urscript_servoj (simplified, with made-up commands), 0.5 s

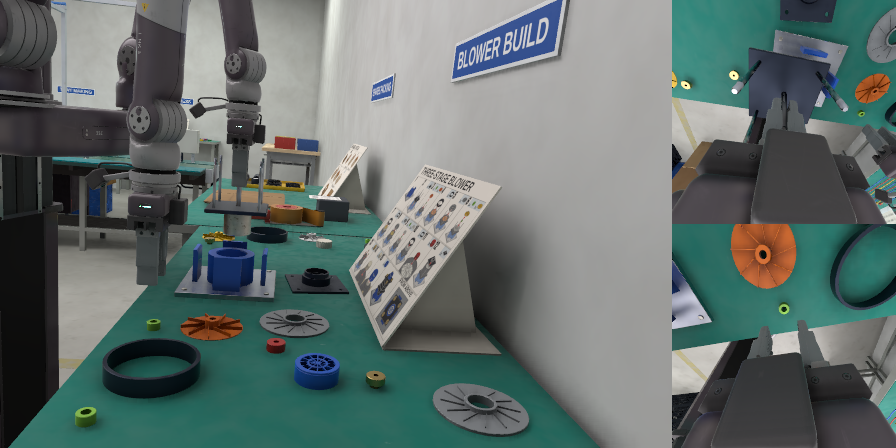R joints 2 23 50 108 10 -1 -28, 313 -197 90, -1 0 -100, 29 -96 0, 38. L joints -18 14 26 125 -1 15 36, 321 106 205, 1 0 -100, 29 -96 0, 10. Torso joints 803. Base. Camera 714 -868 326, -18 97 -18, 97 20 9
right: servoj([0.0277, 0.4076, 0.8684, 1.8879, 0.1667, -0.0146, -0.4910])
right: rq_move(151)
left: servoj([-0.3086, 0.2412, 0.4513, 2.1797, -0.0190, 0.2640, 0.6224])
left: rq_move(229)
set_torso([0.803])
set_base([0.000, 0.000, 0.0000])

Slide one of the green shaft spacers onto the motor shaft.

right: servoj([0.0285, 0.4026, 0.8761, 1.8827, 0.1647, -0.0127, -0.4899])
left: servoj([-0.3349, 0.2343, 0.4482, 2.1843, 0.0093, 0.2712, 0.6219])
left: rq_move(255)
set_base([0.000, 0.000, -0.0005])
